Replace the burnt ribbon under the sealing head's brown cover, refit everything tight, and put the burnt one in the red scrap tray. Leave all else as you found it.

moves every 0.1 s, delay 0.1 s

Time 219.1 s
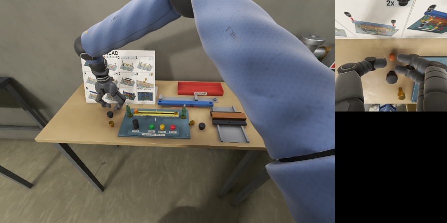C544 R425637402500600500599500484019t500480657i515523659m485519659e517507360 E496543

R517453494500531500500
R527457490500534499500
R535464486499535499500
R542473483499535500500
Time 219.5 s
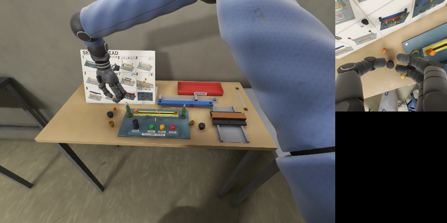C544 R433619399500600501582501443022t500477659i515522660m485521660e529500360 E496543

R546481482499535500500e551496506
R547492481499535499500e548500505
R545502481499534499500e542496501
R537518484499532499500e532503502
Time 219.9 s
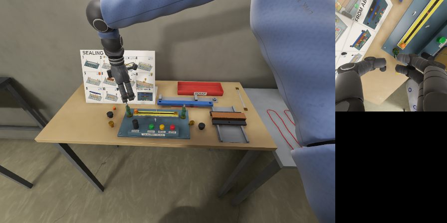C544 R452613392499600501543501410022t500477659i515522660m485521660e551497362 E496543

R527530488499530499500e522517508
R515537493499526499500e512529512
R506535497499520500500e505529512
R501526498500512500500e500523509
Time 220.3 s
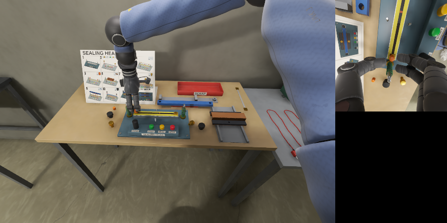C544 R462626388500600500503500400022t500477659i515521660m485521660e562502365 E496543

R500516498500506500500e499515506
R499507497
R499502498500501500500
hold
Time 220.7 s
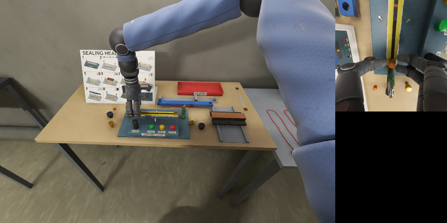C544 R462633387500600500495500400022t500477659i515521660m485521660e562508367 E496543

hold
hold
R500498499t500505500i500495500m500495500
R501499499
Rt500505500i500495500m500495500
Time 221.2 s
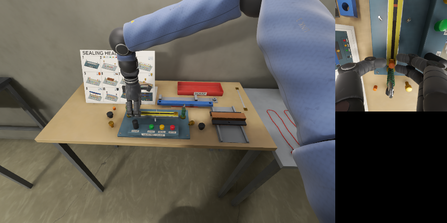C544 R462633388500600500494500400018t500479659i515519660m485519660e562508367 E496543

Rt500504500i500495500m500501500
Ri500495500m500501500
Rt500503500i500495500
Rt500504500i500495500
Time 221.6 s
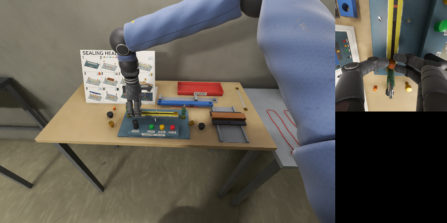C544 R463633388500600500494500400010t500484659i515513660m485519660e563508367 E496543

R499500499t500504500i500495500
R499501499t500501500i500495500
R499502499t500500498i500500499m500498499
R499503499t500501498i500500499m500496499
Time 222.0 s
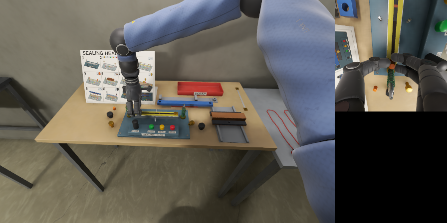C544 R463633388500600500494500400005t500487659i515508660m485519660e562509367 E496543

R499503499t500503497i500499498m500495498
R499503499t500501499i500500499m500497499
R499503499t500501500i500500499
Rt500502500m500497499
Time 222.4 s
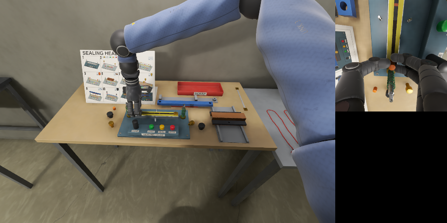C544 R462634388500600500494500400004t500487657i515508659m485518659e562509368 E496543

Ri500499500
R499502499500501499500
Rm500497500
Rt500502500
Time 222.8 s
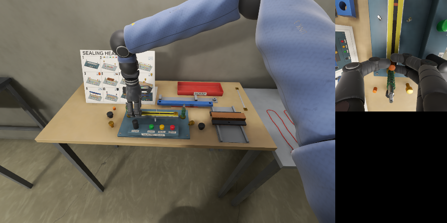C544 R462635388500600500494500400003t500487657i515507658m485518658e562510368 E496543

Rt500504499i500498499m500495499
Rt500510495i500494496m500491497
Rt500515491i500489493m500486494
hold
Rt500514492i500493497m500485494
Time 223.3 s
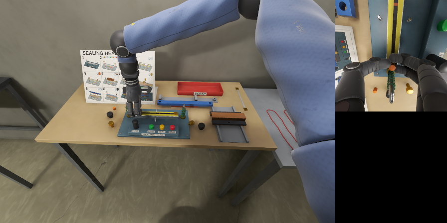C544 R462635388500600500494500400000t500489656i515502655m485517658e562510368 E496543

R499499498
R499498498t500514492m500484494
R499496498i500494497
R499494498
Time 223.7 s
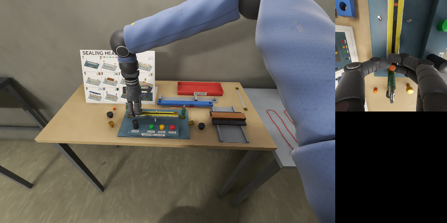C544 R462635388500600500494500400000t500490657i515501656m485517658e562510368 E496543

R499492498t500516491i500493496m500483492
R499489498
R499487499t500517489i500492495m500481491
R499487498t500515490i500493495m500481491
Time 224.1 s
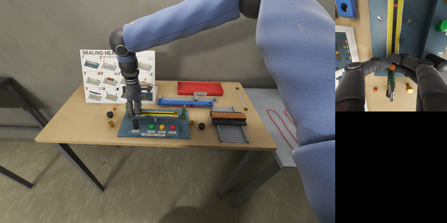C544 R463633387500600499494499400000t500490658i515500657m485518660e562509367 E496543

R499494499t500511493i500495497m500484492
Rt500508496i500498499m500486494
Rt500506497i500499500m500488495
hold
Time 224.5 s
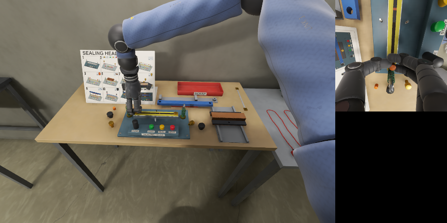C544 R463630388500600500494500400000t500490658i515501657m485518661e562507367 E496543

Rt500506497i500499500m500489495
R499496498t500505498i500500499m500490496
R499493498t500504498i500501500
R499491499
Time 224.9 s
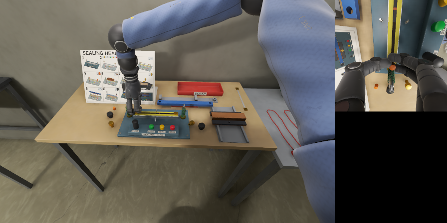C544 R463630388500600500494500400000t500490659i515502658m485518661e562507367 E496543

R499492499t500503498m500491496
R499494499i500501501
Rm500492496
hold
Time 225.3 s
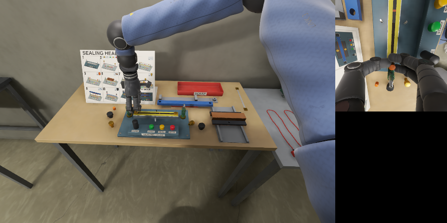C544 R462627388500600500494500400000t500489659i515502658m485517661e563505366 E496543

hold
R499493499t500503498
R498486499
R493474497
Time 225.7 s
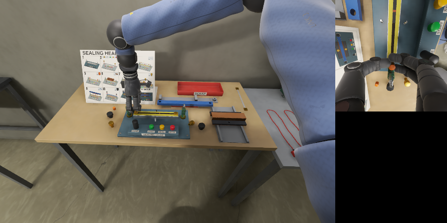C544 R462626388500600500494500400000t500488659i515503658m485517661e563505366 E496543

R486468495i500501500e490482492
R473472491e478484493
R461483488m500493497e467492496
R453498485
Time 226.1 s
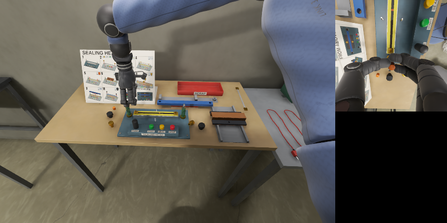C544 R457615386500600500493500400000t500488659i515503658m485517661e558498363 E496543

R450510485
R450517484
R451520484t500504499
R453523484501499501500
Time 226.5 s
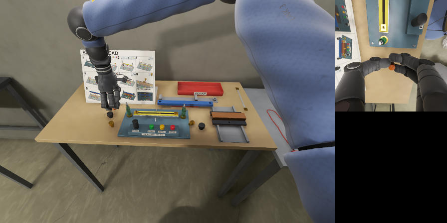C544 R437618380501600499494499400000t500488659i515504658m485517661e540501363 E496543

R455527485t500504498i500499500m500492496e457521498
R461533488t500505497e460524498
R468538489t500506497m500491496e466529500
R481537494t500507497i500498499e479528503
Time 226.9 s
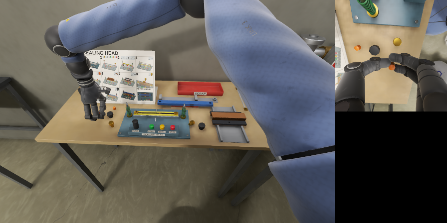C544 R418629375501600500495500400000t500488660i515503659m485517660e521509362 E496543

R492531497t500507496m500490495e490523504
R498521498500500501500t500507496i500498498
R501512498t500506497i500499499m500491496
R501504500t500503498i500501500m500492496
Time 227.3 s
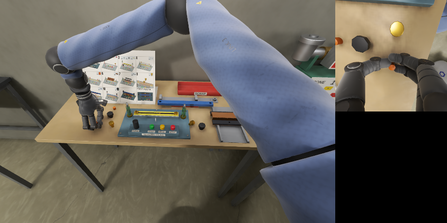C544 R413643373500600500494500400000t500489659i515503658m485517660e514518363 E496543

Ri500501501m500493497
hold
Rt500504498i500499500m500492496
Rm500493497
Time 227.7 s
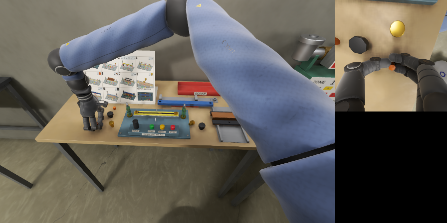C544 R413644373500600500494500400000t500489659i515503658m485517660e515519363 E496543

Rt500501500i500500499m500498499
Rt500499500i500501500m500501500
Rt500497500i500503500m500502500
Rt500496500i500504500m500503500
Rt500495500i500505500m500504500
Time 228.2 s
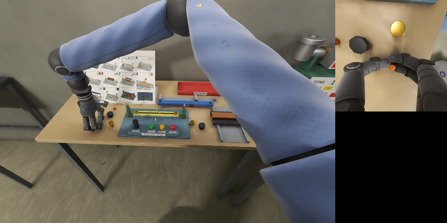C544 R413644373500600500494500400002t500487659i515504658m485519660e515519363 E496543

Rt500494500i500511501m500506500
Rt500494500i500510502
Rt500495500m500504500
Ri500504501
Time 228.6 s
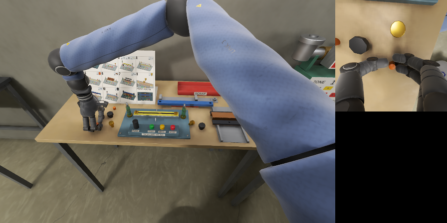C544 R413644373500600500494500400015t500481658i515514659m485523660e515519363 E496543

hold
Rt500501500m500496500
hold
R500498499t500502500m500495500
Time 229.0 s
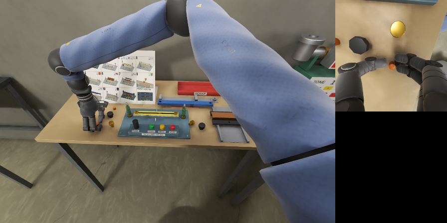C544 R413644373500600500494500400018t500479658i515517660m485523660e515519363 E496543

R500496499m500496500
R500491499t500502499i500498499m500499499
R500485499t500505498i500496498m500498498
R503472499t500500501i500499500m500499500
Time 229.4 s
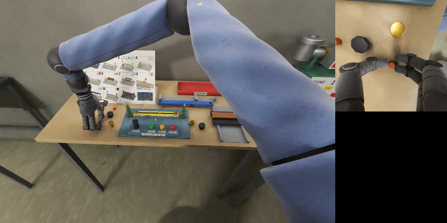C544 R413642373500600500494500400014t500481658i515516659m485519659e515519363 E496543

R508461500t500501500i500499500m500497500
R519456503t500498501i500503501m500499501
R531458505m500500501e532471499
R541465506i500502501
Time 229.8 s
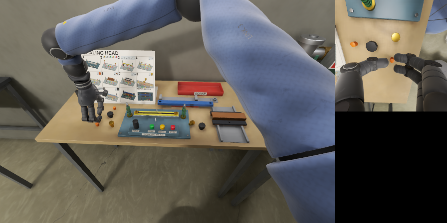C544 R419627374500600500494500400012t500482658i515516659m485517659e521510362 E496543

R546472507t500499501
R550480509
R552484509
R553488508e549490501
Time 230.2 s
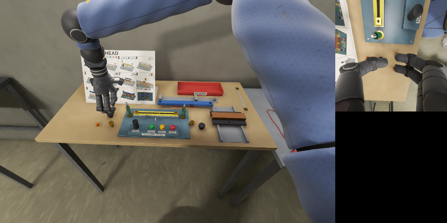C544 R438616378499600500494500400014t500481659i515518660m485518660e540501363 E496543

R554490508e549491499
R553493508e549494498
R553496508e548498497
R553501509e547501497
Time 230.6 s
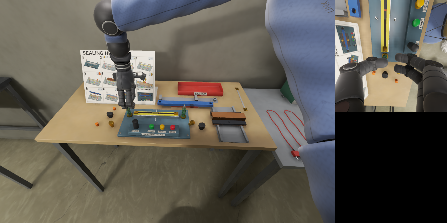C544 R461613381499600500494500400014t500481659i515518660m485518660e562497363 E496543

R551507509e545504497
R545520507
R536530505
R522538503
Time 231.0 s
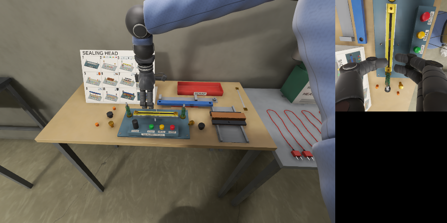C544 R481619385499600500494500400014t500481659i515518660m485518660e581498361 E496543

R510537501
R502528499
R500517499
R499507498
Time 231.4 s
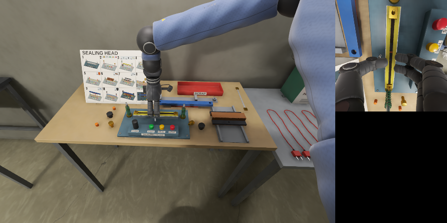C544 R486633385500600499494499400014t500481659i515518660m485518660e585508364 E496543

hold
hold
hold
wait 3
R500500500
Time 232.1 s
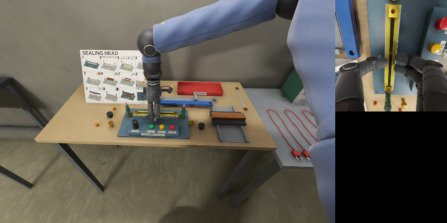C544 R486634385500600500494500400014t500481659i515518660m485518660e585509365 E496543

R500501500
R500502500
R500503499
R500503499
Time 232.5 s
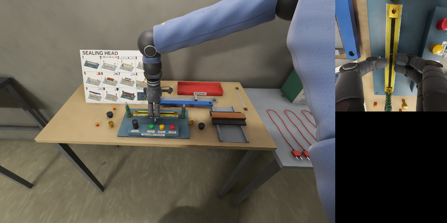C544 R487635386500600500494500400014t500481659i515518660m485518660e585510365 E496543

R499503499e499502501
R499499499e500503501
hold
hold
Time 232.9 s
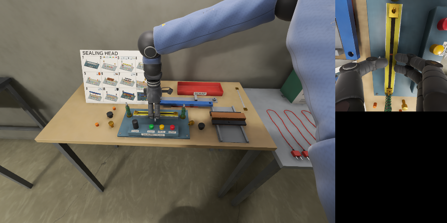C544 R487635386500600500494500400014t500481659i515517660m485518660e585510365 E496543

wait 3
Rt500505500i500495500m500495500
hold
Ri500495500m500495500
R499500499t500504500i500495500m500495500
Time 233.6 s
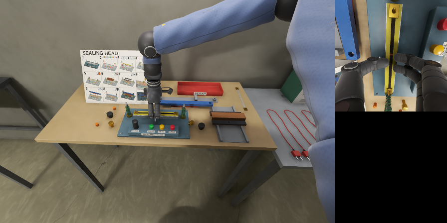C544 R487635386500600500494500400007t500485658i515514660m485515660e585510365 E496543

Ri500495500m500495500
Rt500503500i500495500m500495500
Rt500499500i500500499m500500499
Rt500502498i500499498m500499498
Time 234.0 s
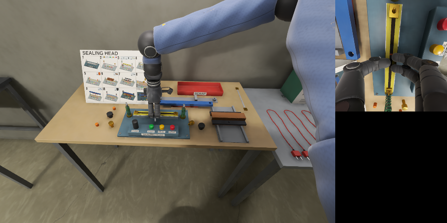C544 R487635386500600500494500400001t500487659i515510661m485510661e585510365 E496543

R499500499t500503497i500497498m500498498
hold
Rm500497499
hold
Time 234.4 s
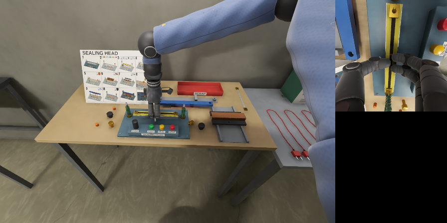C544 R487635386500600500494500400001t500487658i515511660m485511660e585510365 E496543

Rt500504498
hold
hold
R499495499
R499491499
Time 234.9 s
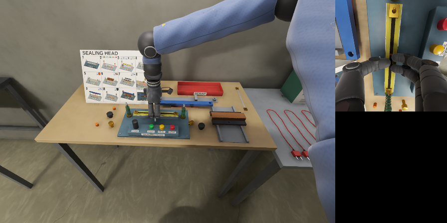C544 R487635386500600500494500400001t500487658i515510660m485510660e585510365 E496543

R499488499
R500486499
R500482499
R502476501
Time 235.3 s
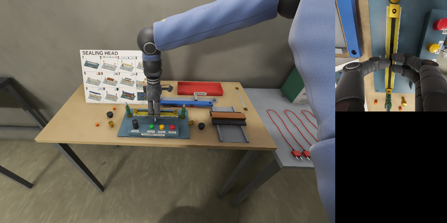C544 R487631386500600500494500400001t500487658i515511660m485511660e586508364 E496543

R508468507
R515462514e513476487
R524467523e513466482
R532476529e515473483
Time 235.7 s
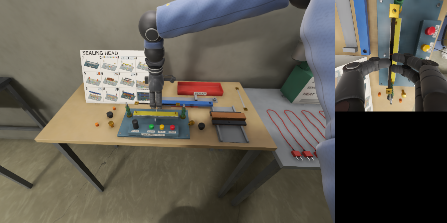C544 R490619389500600500494500400001t500487658i515511660m485511660e590501360 E496543

R537487534500501499500e519490489
R539496535e521502494
R539502536e519506497
R539505535e518507498
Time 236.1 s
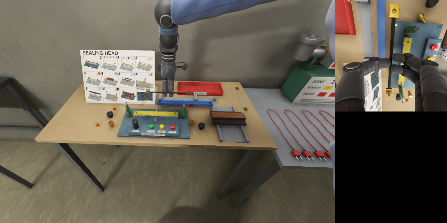C544 R505613403500600499494499400001t500487658i515511660m485511660e598493355 E496543

R538506535e515508499
R538506534e513509500
R538506535501501500500e513512501
R538506535e513517503
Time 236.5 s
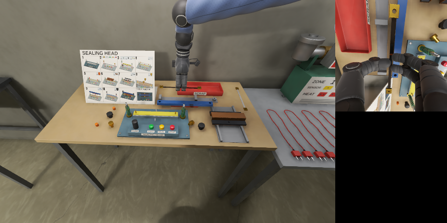C544 R522616418500600499494499400001t500487658i515511660m485511660e604496354 E496543

R539507534
R538507534501500499500
R538506535
R537507534
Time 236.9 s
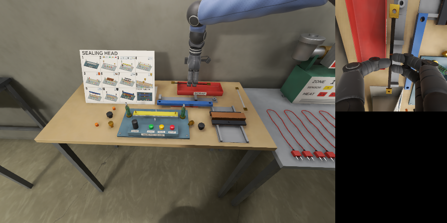C544 R539619433499600499493499400001t500487658i515511660m485511660e609502354 E496543

R533512530
R526516524
R515517514
R506513505501501499500
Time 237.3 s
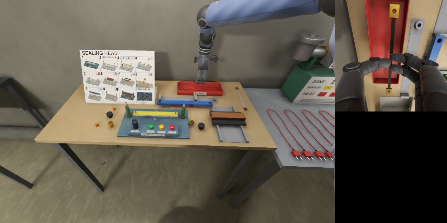C544 R553625446500600499493499400001t500487658i515511660m485511660e609507356 E496543

R500506500
R499501498
hold
hold
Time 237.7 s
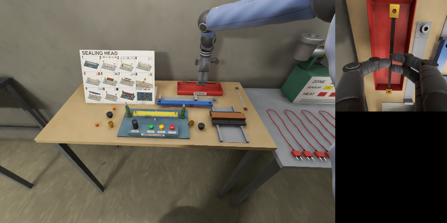C544 R555629447500600499492500400001t500487658i515511660m485511660e609510357 E496543

hold
R499503501
R500507502500499500500
R500513501e497509504
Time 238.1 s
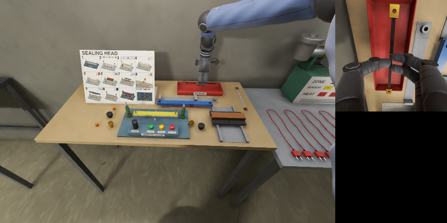C544 R555630448500600500492500400001t500487658i515511660m485511660e609510358 E496543

R500516500501499500500e497510505
R500515499
R499510499
R499505498
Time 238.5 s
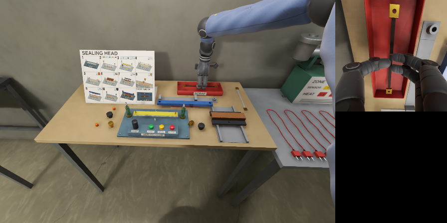C544 R555636448500600500493500400001t500487658i515511660m485511660e608513359 E496543

Rt500504499i500496498
hold
hold
Rt500502499i500498499m500498499
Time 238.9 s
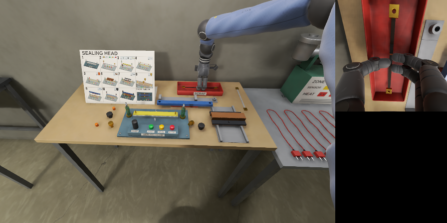C544 R555638448500600500493500400001t500487659i515510660m485510660e609514359 E496543

Rt500500499i500501500m500501500
Rt500498499i500502500m500502500
Rt500497499i500503500m500503500
R499498499i500503500m500503500
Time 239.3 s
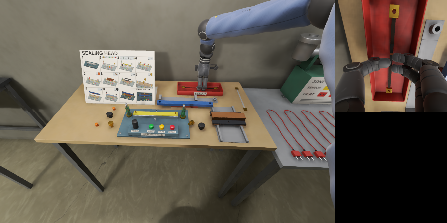C544 R555638448500600500493500400002t500487659i515511660m485511660e609514359 E496543

Rt500499500
hold
hold
R499492499t500497500i500504500m500504500
R500485499500501500500
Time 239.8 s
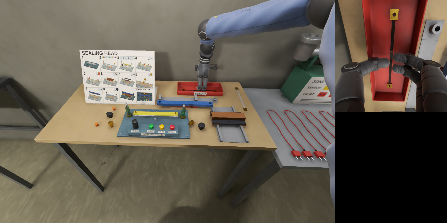C544 R555638448500600500493500400007t500484658i515514660m485514660e609514359 E496543

R502479498500505500500t500497500
R507478496500510500500
R520484492500517500500
R533492487500524500500
